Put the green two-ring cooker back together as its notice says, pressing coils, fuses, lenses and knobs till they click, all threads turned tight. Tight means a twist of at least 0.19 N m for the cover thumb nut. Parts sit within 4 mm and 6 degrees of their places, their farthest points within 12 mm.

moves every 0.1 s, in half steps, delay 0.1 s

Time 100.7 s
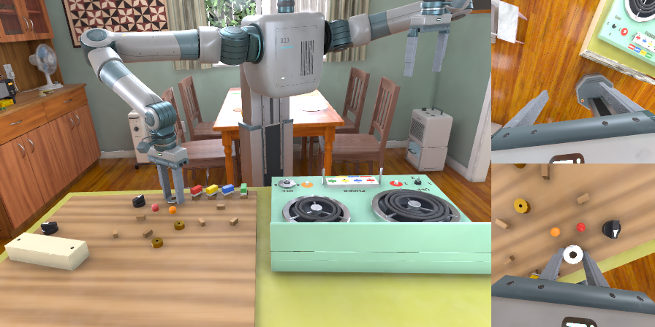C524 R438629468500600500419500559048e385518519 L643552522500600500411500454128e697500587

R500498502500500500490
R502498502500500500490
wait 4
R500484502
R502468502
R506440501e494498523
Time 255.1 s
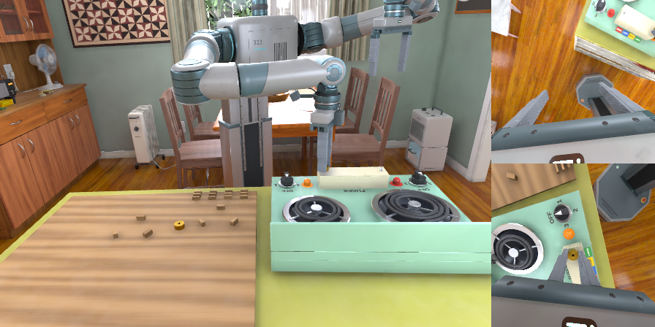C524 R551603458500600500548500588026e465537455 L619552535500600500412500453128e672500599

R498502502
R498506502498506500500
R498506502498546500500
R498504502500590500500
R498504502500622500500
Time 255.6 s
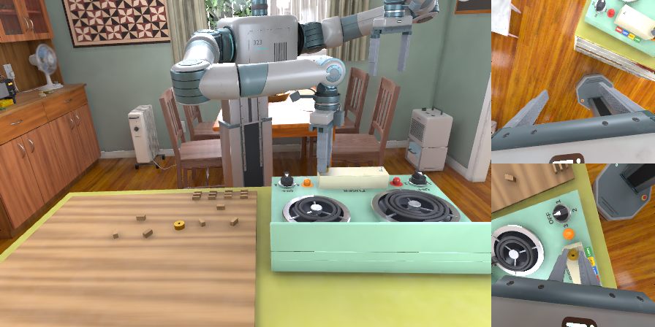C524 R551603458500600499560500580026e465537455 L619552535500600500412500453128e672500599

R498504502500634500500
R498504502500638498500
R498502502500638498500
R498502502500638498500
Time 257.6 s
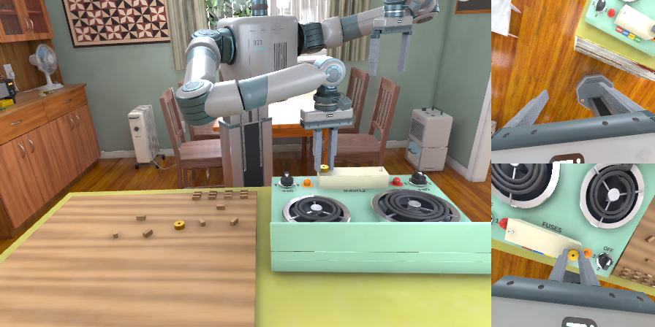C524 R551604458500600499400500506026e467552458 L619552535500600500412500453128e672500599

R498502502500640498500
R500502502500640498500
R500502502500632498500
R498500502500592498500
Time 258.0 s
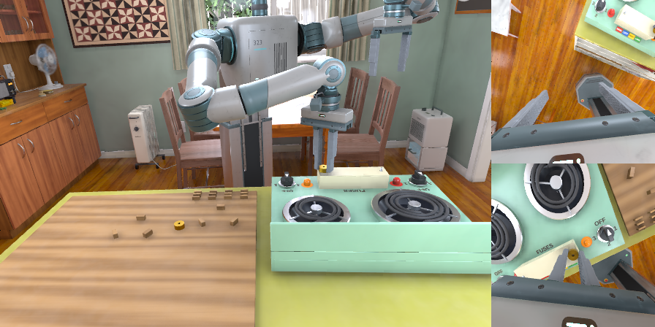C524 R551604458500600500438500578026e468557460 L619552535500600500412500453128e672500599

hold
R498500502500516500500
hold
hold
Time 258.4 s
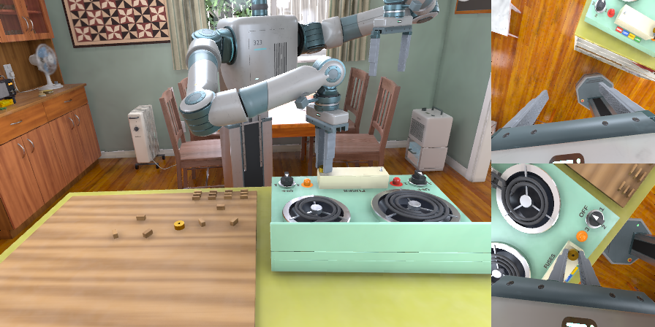C524 R551604458500600500464500593026e468558460 L619552535500600500412500453128e672500599

R498502502500500500510
R500502502500500500509e500494498
Re499486496
hold
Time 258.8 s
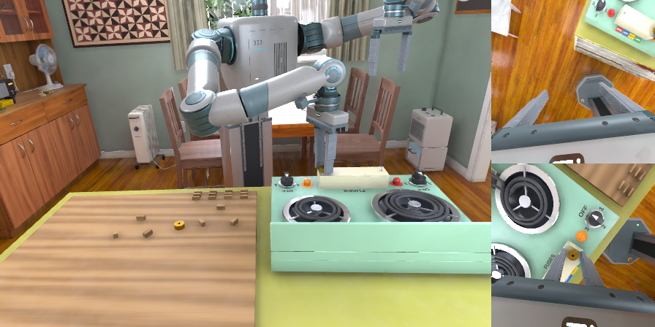C524 R551604458500600500464500593035e468557460 L619552535500600500412500453128e672500599

R498498502500492500500
R496500501500454500500e495478493
R498498502500412500500e488450486
R498496500500380500500e491442484
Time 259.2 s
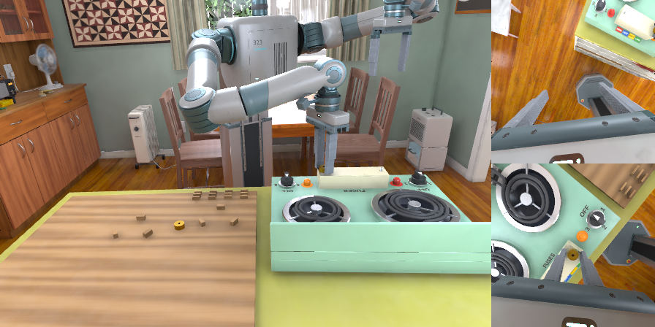C524 R551604458500600500450500587035e467553459 L619552535500600500412500453128e672500599

R498498502500368500500
R498498502500366500500
R498498502500366500500
R498498502500366500500
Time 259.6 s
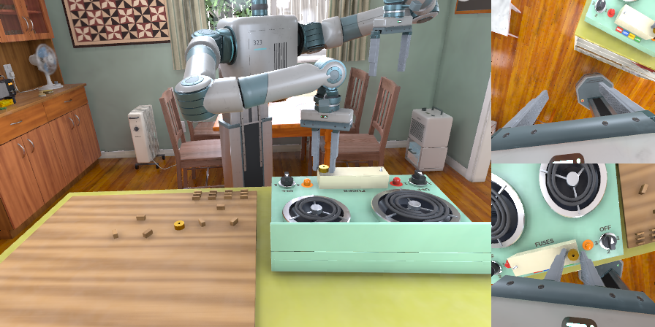C524 R551604458500600500403500526035e466546457 L619552535500600500412500453128e672500599

R498498502500364500500
R498498502500364500500
R498498502500364500500
R498498502500366500500
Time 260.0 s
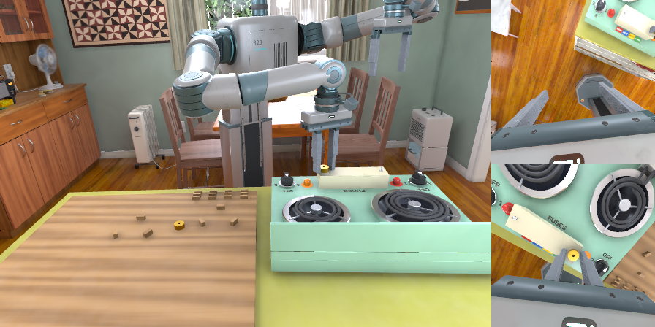C524 R551604458500600500415500447035e466543456 L619552535500600500412500453128e672500599

R498498502500366500500
R498498502500364500500
R498498500500364502500
R498498502500364502500
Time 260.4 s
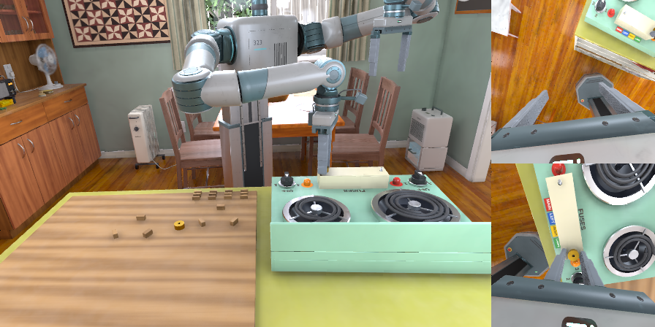C524 R551604458500600500481500402035e465541456 L619552535500600500412500453128e672500599

R498498502500364500500
R498498502500364500500
R498498502500366500500
R498498502500366502500e502484498
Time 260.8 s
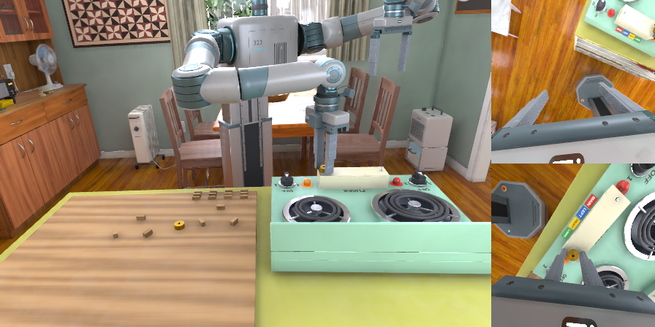C524 R551604458500600500559500420035e465539456 L619552535500600500412500453128e672500599

R500498502500366502500
R498498502500364500500
R498500502500364500500
R498498500500364500500
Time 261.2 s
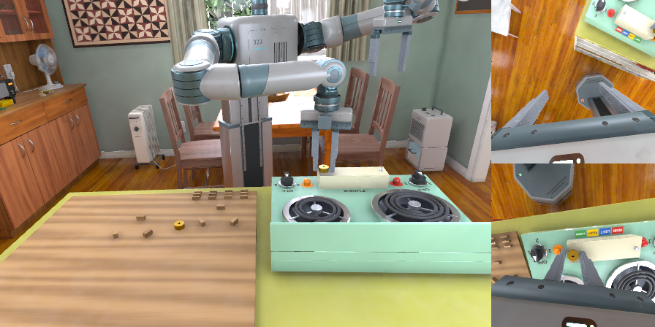C524 R551604458500600500599500489035e465536455 L619552535500600500412500453128e672500599

R498498502500364502500
R498498502500364502500
R498498502500366502500
R498498502500366500500
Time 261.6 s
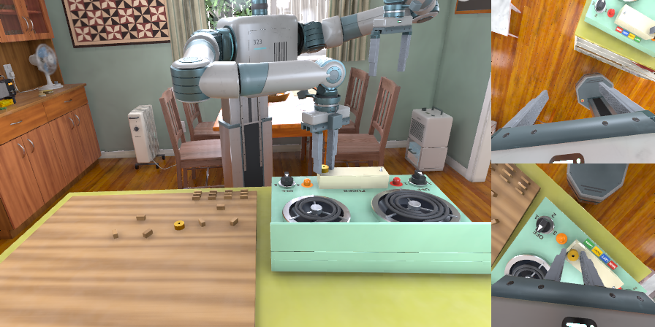C524 R551604458500600500576500565035e465535455 L619552535500600500412500453128e672500599

R498498502500372500500
R498498502500410500500
R498498502500454500500
hold
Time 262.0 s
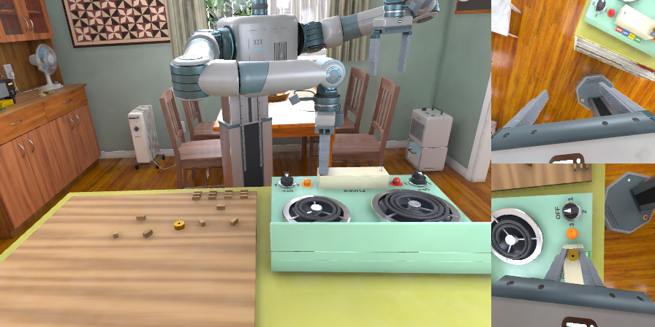C524 R551604458500600500518500598035e465534455 L619552535500600500412500453128e672500599

hold
hold
R498498500500546500488
R498498500500592500500
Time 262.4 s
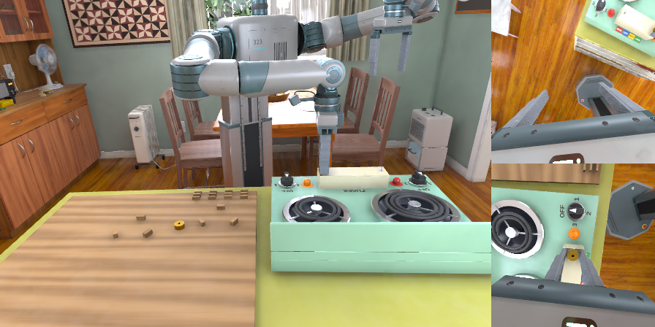C524 R551604458500600500517500599035e465534455 L619552535500600500412500453128e672500599

R500498502500624500500
R500498502500632500500e502506500
R498498502500634500500
R498498502500636500500
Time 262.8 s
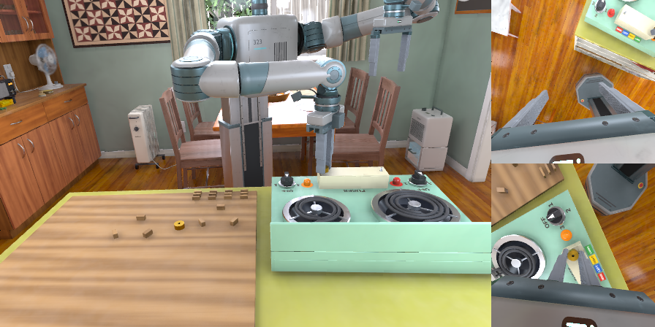C524 R551604458500600500577500563027e465535455 L619552535500600500412500453128e672500599

R498498502498636500500
R498498502498636498500
R498498502498634498500
R498498502500630498500
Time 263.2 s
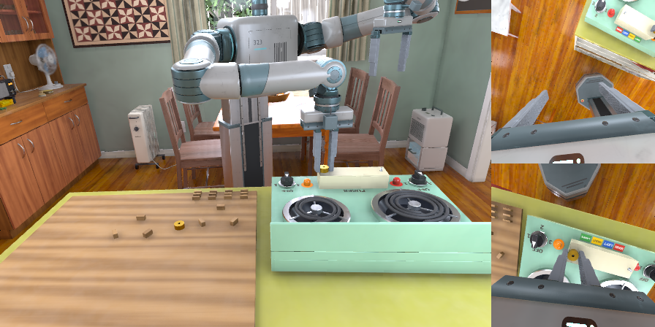C524 R551604458500600499599500486027e465537455 L619552535500600500412500453128e672500599

R498498502500604498500
R498498502500576498500
R498498502500556500500
R498498502500548500500
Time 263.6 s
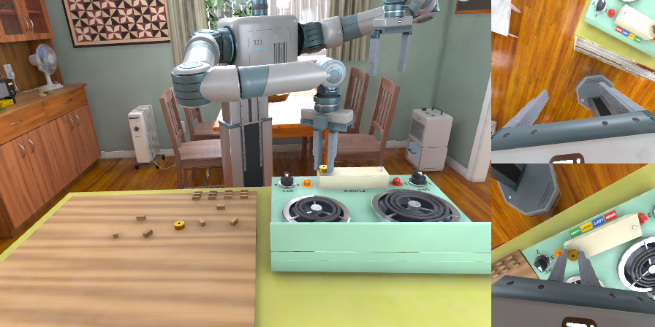C524 R551604458500600500574500432027e465539456 L619552535500600500412500453128e672500599

R498498502500546500500
R498498502500550498500e500500500
R498498502500574498500
R498498502500604500500
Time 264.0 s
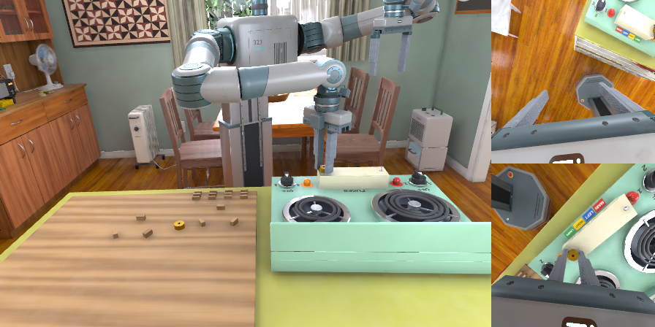C524 R551604458500600500550500413027e465539456 L619552535500600500412500453128e672500599

R498498502500624500500
R498498502500632500500
R498498502498634498500
R498498502498636498500
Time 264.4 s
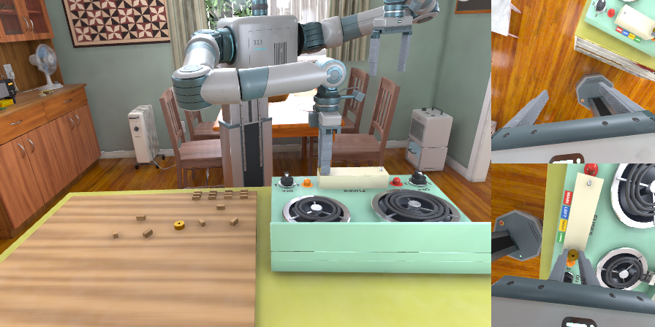C524 R551604458500600500479500402027e466541456 L619552535500600500412500453128e672500599

R498498502498636500500
R498498502500636500500
R498498502500636500500
R498498502500630498500e504512503
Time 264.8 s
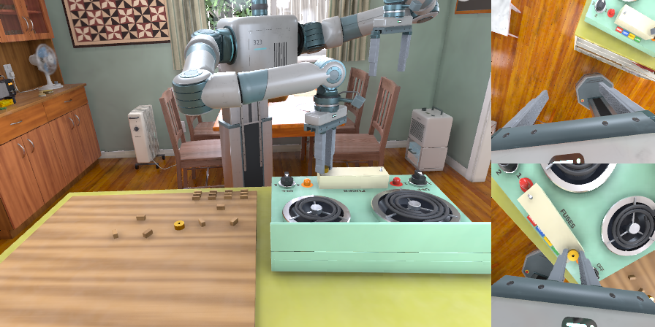C524 R551604458500600500414500449027e466544457 L619552535500600500412500453128e672500599

R498498502500604498500
R498498502500576498500
R498498502500556500500
R498498502500548500500
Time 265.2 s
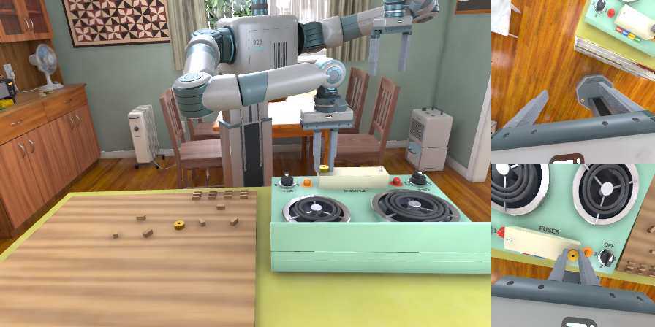C524 R551604458500600500400500507027e466546457 L619552535500600500412500453128e672500599

R498498502500544500500
R500498502500548500500
R500498502500574500500
R500498502500604500500
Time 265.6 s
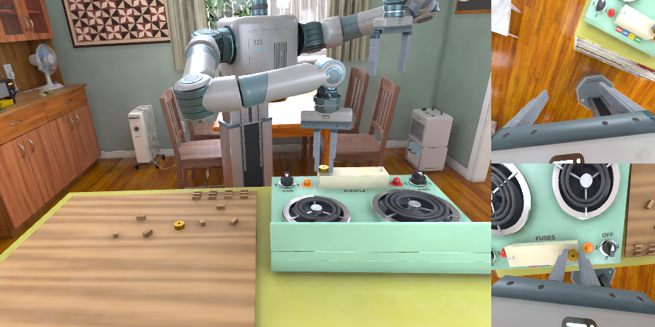C524 R551604458500600500407500536027e466547457 L619552535500600500412500453128e672500599

R500498502500624498500
R500498502500626498500
R500498502498590498500
hold
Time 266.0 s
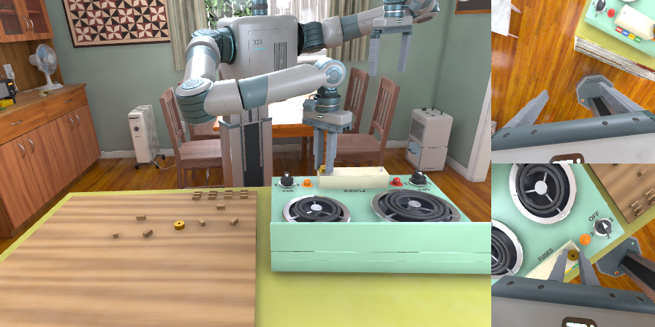C524 R551604458500600500453500588027e467551458 L619552535500600500412500453128e672500599

R500498502500514500500
hold
hold
R500498502500454500510
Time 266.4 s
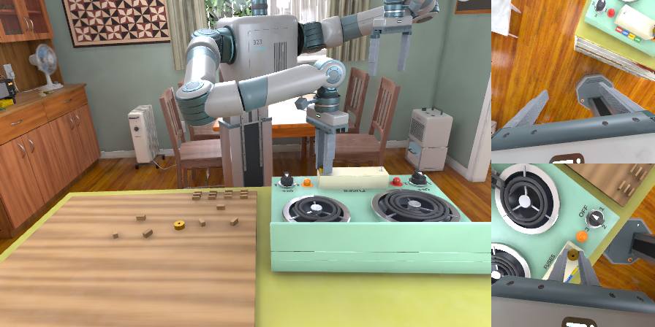C524 R551604458500600500464500593027e467551458 L619552535500600500412500453128e672500599

R500498502500408500508
R498498502500376500500
R496496501500368500500
R496498501500364500500
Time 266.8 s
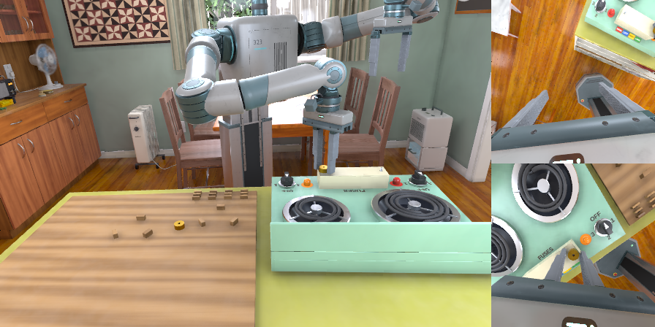C524 R551604458500600500422500562035e466548457 L619552535500600500412500453128e672500599

R498498502500364500500
R498498502500364500500
R498498502500364500500
R498498502500364500500
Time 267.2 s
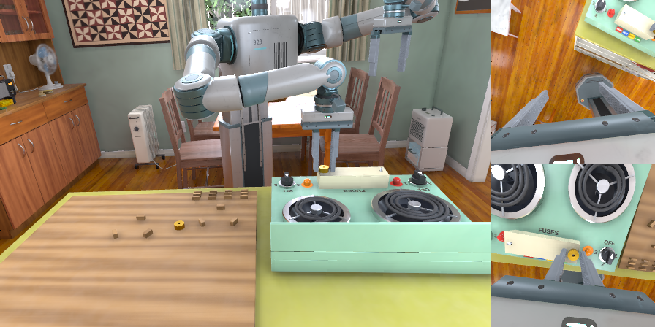C524 R551604458500600500401500485035e466545457 L619552535500600500412500453128e672500599

R498498502500364500500
R498496500500364500500e501480496
R498498502500364500500
R498498502500364500500
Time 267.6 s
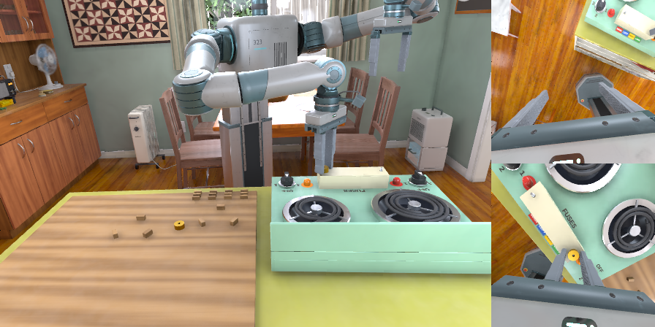C524 R551604458500600500445500417035e466542456 L619552535500600500412500453128e672500599

R498498502500364500500
R498498502500364500500
R498498502500364502500
R498498502500364502500
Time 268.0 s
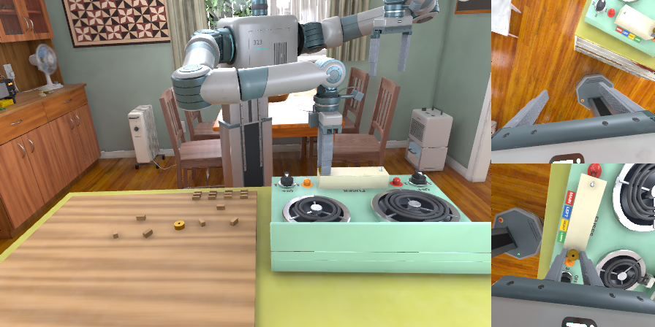C524 R551604458500600500524500403035e465539456 L619552535500600500412500453128e672500599

R498498502500364500500
R498498502500364500500
R498498502500364500500
R498498502500364502500
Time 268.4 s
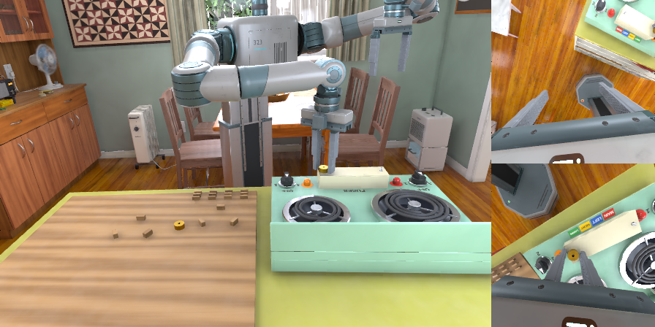C524 R551604458500600500588500452035e465537455 L619552535500600500412500453128e672500599

R498498502500366502500
R498498502500364500500
R498498502500364500500
R498498502500364500500
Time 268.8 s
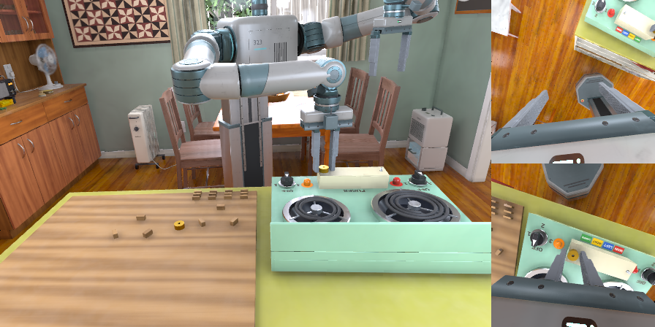C524 R551604458500600500595500532035e465536455 L619552535500600500412500453128e672500599

R498498502500364502500e504486499
R498498500500364502500
R498498500500372502500
R500500502500410500500
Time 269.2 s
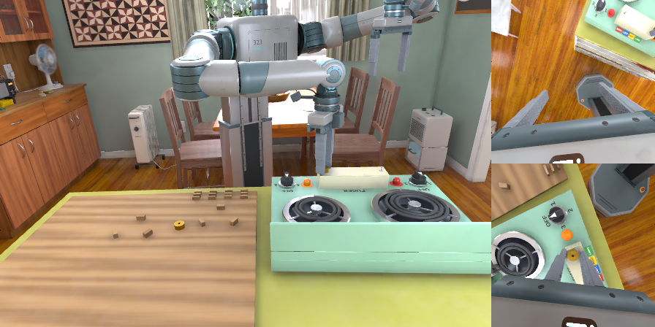C524 R551604458500600500541500591035e465533455 L619552535500600500412500453128e672500599

R500498502
hold
hold
R498498502500500500500
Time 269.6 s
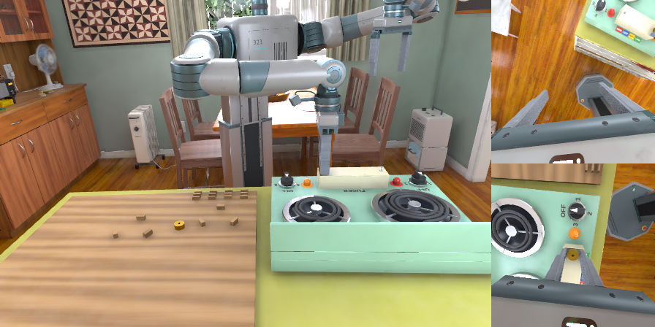C524 R551604458500600500513500599035e465533455 L619552535500600500412500453128e672500599

hold
R498498502500508500488
R498498502500546500500
R498498502500590500500
R498498502500620498500
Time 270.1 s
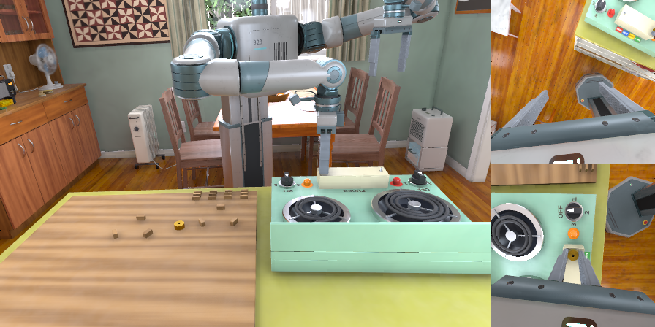C524 R551604458500600500536500593027e466534455 L619552535500600500412500453128e672500599

R498498502500626498496
R498498502500604500500
R498498502500576500500
R498498502500556500500
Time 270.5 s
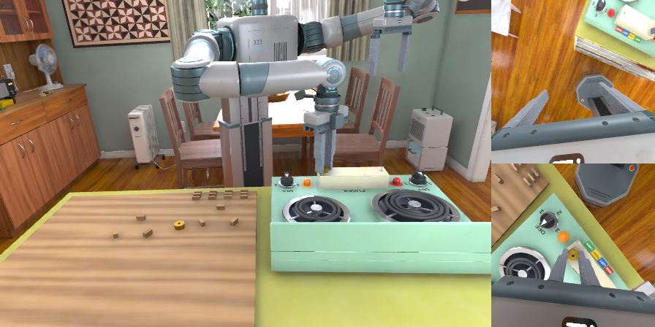C524 R551604458500600500585500553027e465535455 L619552535500600500412500453128e672500599

R498498502500548500500
R498498502500546500500e500500500
R498498502500550500500
R498498502500574500500
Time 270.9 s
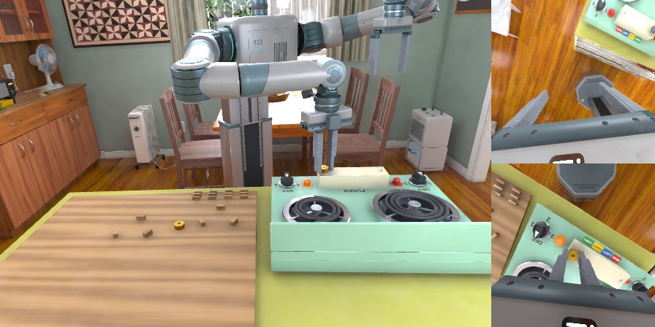C524 R551604458500600500597500525027e466536455 L619552535500600500412500453128e672500599

R498498502500604498500
R498498502498624498500
R498498502498634498500
R498498502500636498500
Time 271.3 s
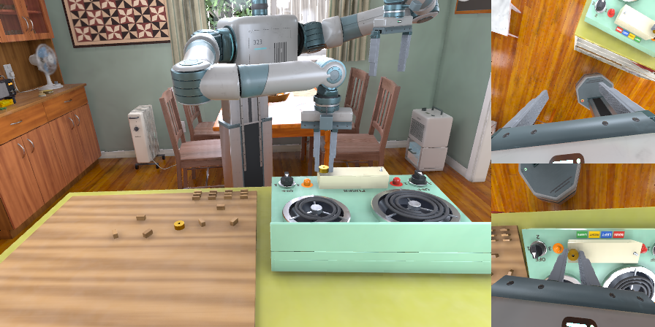C524 R551604458500600500591500458027e465537455 L619552535500600500412500453128e672500599

R498498502500632498500
R498498502500606498500e502504500
R498498502500576500500
R500498502500554500500
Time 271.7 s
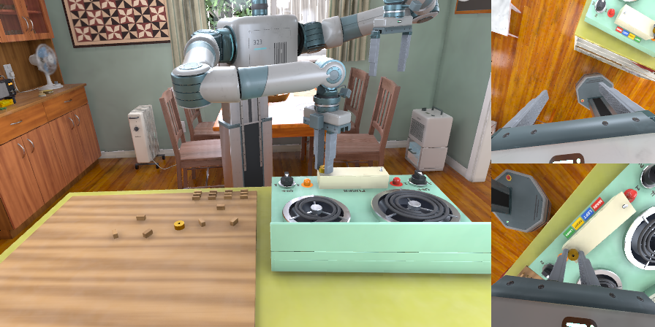C524 R551604458500600500545500411027e465539456 L619552535500600500412500453128e672500599

R500498502500546500500
R500498502500546500500
R498498502500550500500
R498498502500576498500
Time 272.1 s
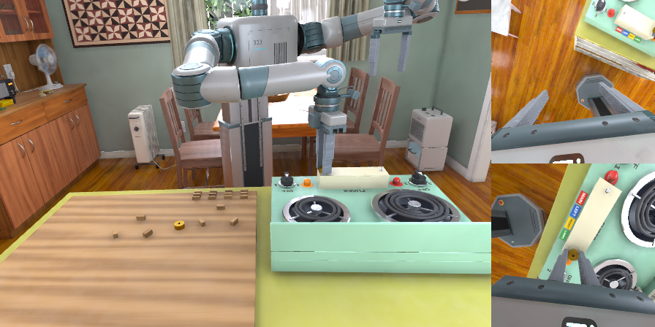C524 R551604458500600500517500402027e466539456 L619552535500600500412500453128e672500599

R498498502498604498500
R498498502498624498500
R498498502500632500500
R500498502500636500500
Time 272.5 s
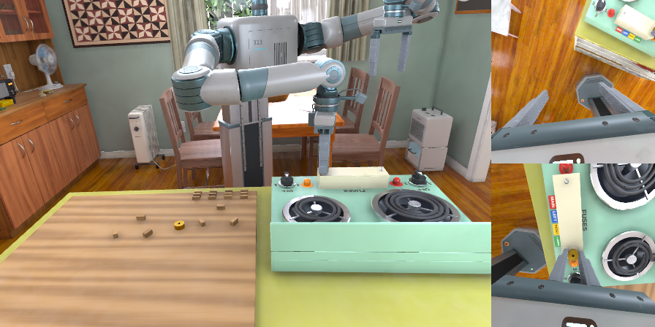C524 R551604458500600500451500413027e465542456 L619552535500600500412500453128e672500599

R500498502500636500500
R500498502500636498500
R498498502498636498500
R498498502498636498500
